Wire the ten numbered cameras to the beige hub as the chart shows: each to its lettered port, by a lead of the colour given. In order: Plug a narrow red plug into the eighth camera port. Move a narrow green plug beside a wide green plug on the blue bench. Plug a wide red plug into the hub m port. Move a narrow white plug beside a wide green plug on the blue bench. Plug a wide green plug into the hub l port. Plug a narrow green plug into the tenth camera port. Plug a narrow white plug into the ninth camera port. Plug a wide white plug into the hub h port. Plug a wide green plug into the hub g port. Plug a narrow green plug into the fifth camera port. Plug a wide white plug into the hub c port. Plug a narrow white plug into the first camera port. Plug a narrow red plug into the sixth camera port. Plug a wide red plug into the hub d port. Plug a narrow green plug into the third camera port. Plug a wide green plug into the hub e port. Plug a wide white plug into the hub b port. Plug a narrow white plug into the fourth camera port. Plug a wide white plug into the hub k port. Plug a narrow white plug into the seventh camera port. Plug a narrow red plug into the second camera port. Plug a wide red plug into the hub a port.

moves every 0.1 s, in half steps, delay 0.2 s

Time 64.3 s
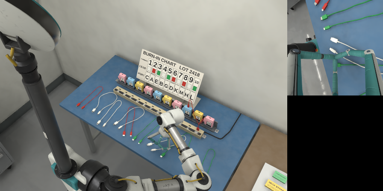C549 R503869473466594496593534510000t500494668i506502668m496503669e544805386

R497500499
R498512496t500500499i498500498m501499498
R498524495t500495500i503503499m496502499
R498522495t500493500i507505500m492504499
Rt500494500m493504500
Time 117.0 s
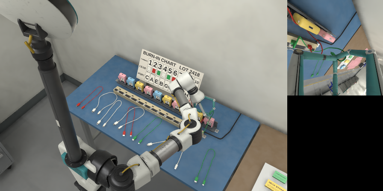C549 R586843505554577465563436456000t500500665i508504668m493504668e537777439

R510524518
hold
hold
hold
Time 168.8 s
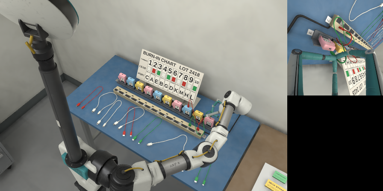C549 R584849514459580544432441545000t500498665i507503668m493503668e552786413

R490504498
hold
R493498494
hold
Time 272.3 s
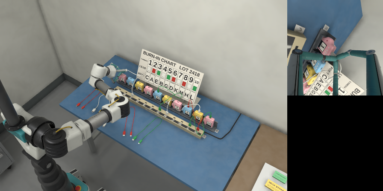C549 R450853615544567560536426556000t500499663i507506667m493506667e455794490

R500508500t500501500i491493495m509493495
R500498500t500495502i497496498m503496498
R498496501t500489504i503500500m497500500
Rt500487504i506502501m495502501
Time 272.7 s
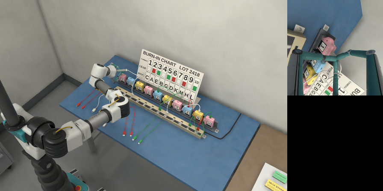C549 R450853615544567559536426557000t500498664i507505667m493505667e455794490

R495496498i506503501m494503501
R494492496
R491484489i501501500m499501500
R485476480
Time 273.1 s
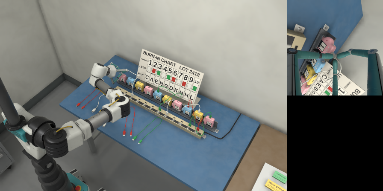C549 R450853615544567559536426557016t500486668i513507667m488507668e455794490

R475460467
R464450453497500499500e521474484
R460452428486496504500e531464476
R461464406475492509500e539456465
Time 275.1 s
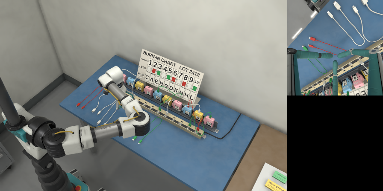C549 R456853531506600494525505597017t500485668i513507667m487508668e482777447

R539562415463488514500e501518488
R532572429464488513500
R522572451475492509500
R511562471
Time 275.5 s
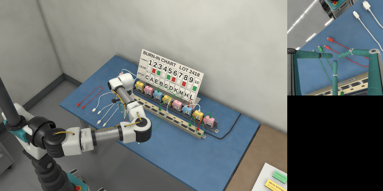C549 R464865511496595469515531594017t500485668i513507667m487508668e482781444

R503538486
hold
hold
R498498501
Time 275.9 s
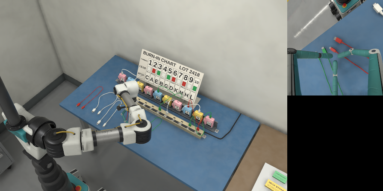C549 R465873507495593464513536592017t500485668i513507667m487508668e482785444

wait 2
Rt500502502
hold
Rt500492503
Rt500492504
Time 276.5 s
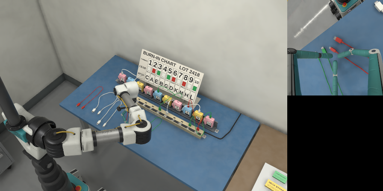C549 R465873507495593464513536592016t500487669i513507667m487508668e482785444

Rt500492503
R497498499t500492503
Rt500492503
Rt500491503
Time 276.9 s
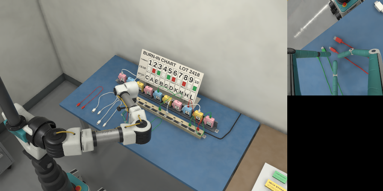C549 R465873507495593464513536592022t500478673i513507667m487508668e482785444

Rt500491502
Rt500492502
Rt500495502
Rt500497502
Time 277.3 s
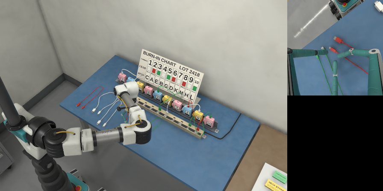C549 R465873507495593464513536592031t500464677i513507667m487508668e482785444

Rt500497502
R497502497t500497502
R492528486502496499500t500497502
R487554475504494498500t500497502
R488556477t500497502
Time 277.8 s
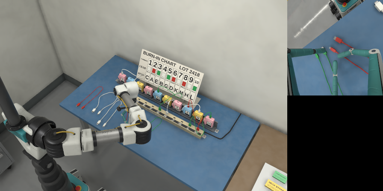C549 R465874507495593464513536592034t500459680i513507667m487508668e482785443

R494538485t500496502
R496516495t500496502
R497506499t500496502
Rt500496502
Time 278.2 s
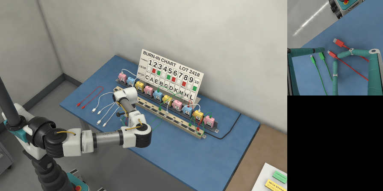C549 R464883503497594466511534593037t500454683i513507667m487507667e482789441

Rt500496502
Rt500496502
Rt500516493i498500501m502499501
Rt500520486i496499501m504498501
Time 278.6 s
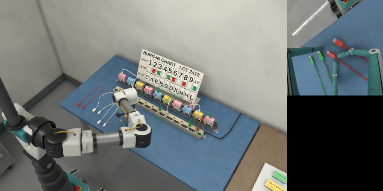C549 R464883504497594466511534593041t500448686i513507666m487507667e482789441

R497500499t500516486
R498500501t500507490i496498501m504498501
Rt500505495i496498501m504498501
R498500501t500505497m504498500
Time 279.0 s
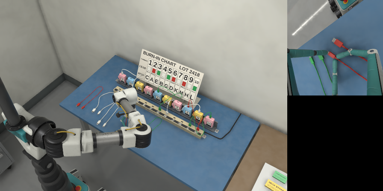C549 R464883504497594466511534593019t500470669i509504667m492504667e482789441

R498502501500500500500i496498500m505498500
R498502501t500505500i500501500m500501500
R498500501t500505500
R498496501t500505500
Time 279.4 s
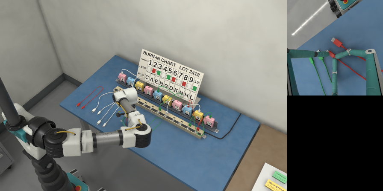C549 R464883504497594466510534594013t500476667i508502667m494502667e482789441

R498490501t500505500
R498478501t500505500
R499468503t500505500
R498456505t500505500e503474503
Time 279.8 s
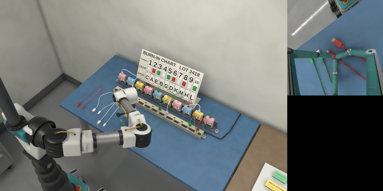C549 R464881504497594466510534593010t500483667i508504667m493503668e482789441

R498448510t500505500e503472503
R497444514t500505500
R498450516t500505500
R499466512t500505500
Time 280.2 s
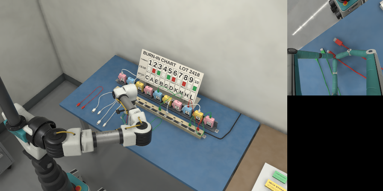C549 R464874506497594466511534594006t500489667i508504667m493503668e482784442

Rt500505500
Rt500505500
R497496499t500500499i499500499m502500499
Rt500502498i495498497m505497497
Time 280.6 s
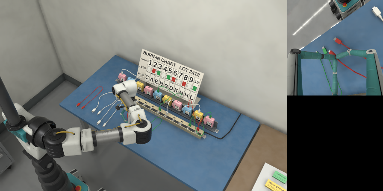C549 R464870507497594466510534593002t500495667i508504668m493504668e482783443

Rt500504496i492496495m508495495
Rt500507496i490495494m510494494
hold
R500494500502500499500
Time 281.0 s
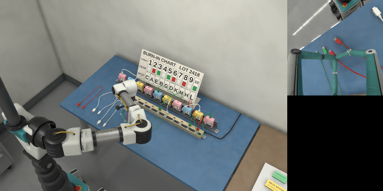C549 R464870507497594466510534593000t500496665i508504667m493503667e482783443

R508470509513504494500i490495495
R521444519526510491500
R534430529536514487500m511495494
R543432533537514486500
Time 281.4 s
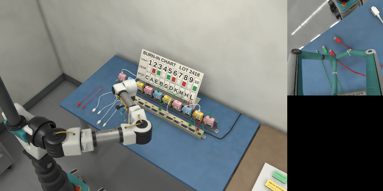C549 R466866509498596473514527595000t500497665i507504667m493503668e483781440

R553440540538514483500
R559446544538514483500
R561452545538514483500
R564456546539514485500e502492455
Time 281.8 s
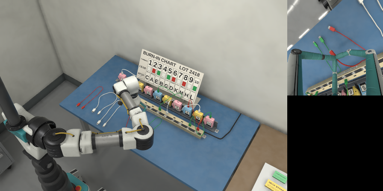C549 R476855518506600496524503597000t500497665i507503667m493503668e485778430

R564460546539514485500
R566464545538512483500
R567468547538512483500
R567472549538514483500
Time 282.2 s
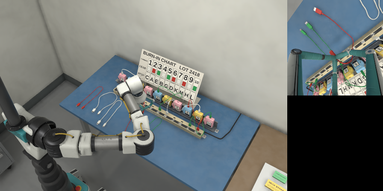C549 R491847529518596521531475591000t500497665i507503667m493503668e485777423

R569476553538514483500
R569480553538514483500
R569484553539514485500e497518484
R569488553539514485500e497522488
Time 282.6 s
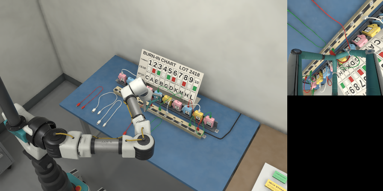C549 R504843540529587540535451580000t500497665i507503667m493503668e485780419

R570494555540514482500e497528493
R568502555538512483500
R567514558535510485500
R562524558529510487500
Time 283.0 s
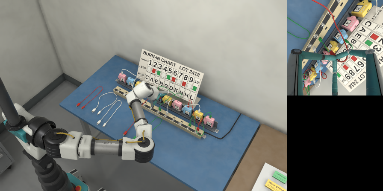C549 R518841551541572556536431563000t500497665i507503667m493503668e484784419

R545536548518506492500
R531538535
R514526518
hold
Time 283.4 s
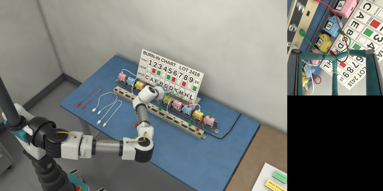C549 R526847559545565561535424555000t500497665i507503667m493503668e483791424

hold
R496498500502500499500
hold
hold
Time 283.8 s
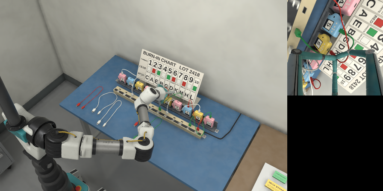C549 R527848560545564562535423554000t500497665i507503667m493503668e483792425

R497496499
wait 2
R500500500493498499500
R500502500486494497500
R498504501487494499500
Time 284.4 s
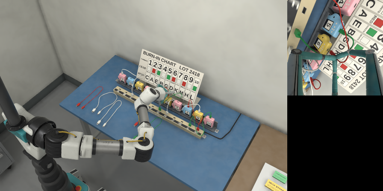C549 R527849560546564562535423554000t500497665i507503667m493503668e483792425

R498504501
R497504499
hold
hold
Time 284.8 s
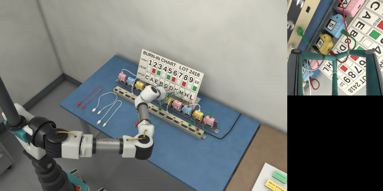C549 R528850560544568559533427560000t500497665i507503667m493503668e483791427

hold
hold
R497496499
R497492499
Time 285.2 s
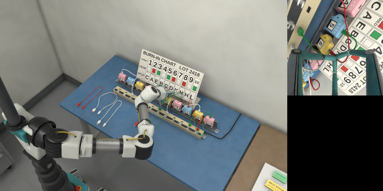C549 R528850560544568559533427560000t500497665i507503667m493503668e483791427

R497492497499500498500
R494494496
hold
hold
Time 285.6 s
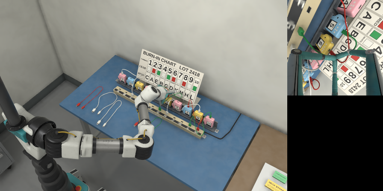C549 R527850560544568558532427560000t500497665i507503667m493503668e483791427

R497502499
R497504499
R497506499
hold
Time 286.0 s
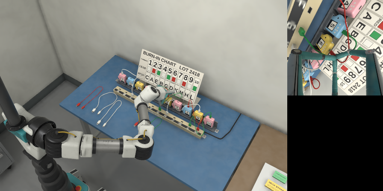C549 R527850559544568558532427560000t500497665i507503667m493503668e483791427

hold
hold
R497510499e500498500
R497514499
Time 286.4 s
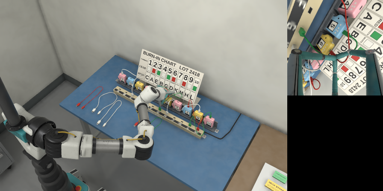C549 R527850559544568558532427560000t500497665i507504667m493503668e483791427

R497520499
R498524496
R498528496
R498528496
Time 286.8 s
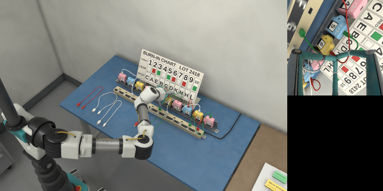C549 R527852559545567559532427560000t500498664i507505667m494505668e483791427

hold
R499520498
hold
hold
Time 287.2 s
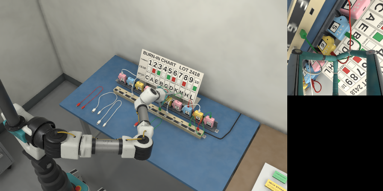C549 R527853559545567559532427560000t500499664i507506667m494505667e483792427

R498506501
R498496501t500499500i494494496m507494496
R498494501t500492502i500498499m499499498
R497494499t500488503i505502500m495502500
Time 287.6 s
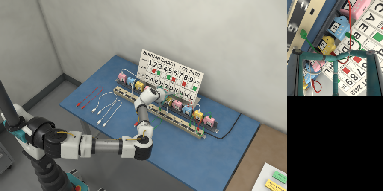C549 R527853559544568558532427560000t500497664i507505667m494504667e483791427

Rt500489503i505503501m494504501
R494492496t500494502i505503501m495503501
R489484490i502501501
R483474481
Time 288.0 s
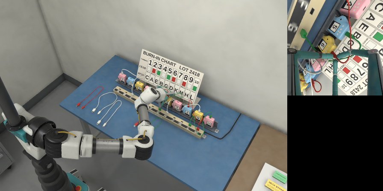C549 R527853559544568558532427560015t500485667i512507667m488507667e483791426

R473458468
R463446455496500502500
R454452446487502510500
R447464440476504519500
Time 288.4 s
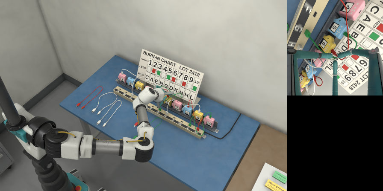C549 R522845553544569558533428561017t500485668i513507668m487507667e484789421

R442480442468506527500e505454498
R439486446465506529500
R434492448463506529500
R430498450464506531500
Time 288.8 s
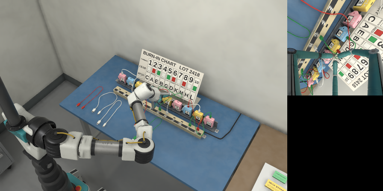C549 R512843541534584542545446571017t500485668i513507668m487507667e484781419

R428504455464506531500
R428508462463506529500
R428516466463506529500
R429524472463506529500
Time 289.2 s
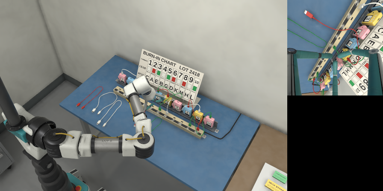C549 R500845533521595524554468578017t500485668i513507668m487507667e485778423

R432534475464506531500e497496558
R436540478464506531500
R441548485463506529500
R447556488465506529500
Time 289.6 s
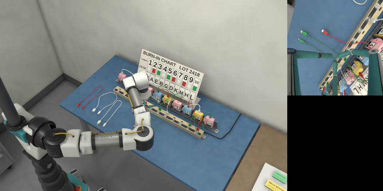C549 R487851527503600502560497580017t500485668i513507668m487507667e484777433

R457564491465506529500
R466570493466506528500
R477570497473504523500
R484564498481502517500
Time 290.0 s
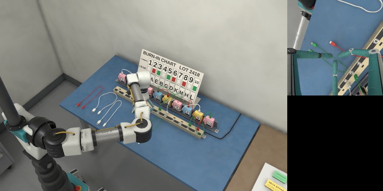C549 R478862523484597480561525575017t500485668i513507668m487507667e482781446

R490542498489502509500
hold
hold
hold
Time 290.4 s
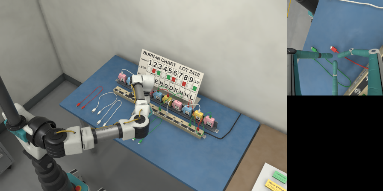C549 R476871523476593472560537571017t500485668i513507668m487507667e479786453

Rt500502502
hold
Rt500497503
Rt500492504
Rt500492504
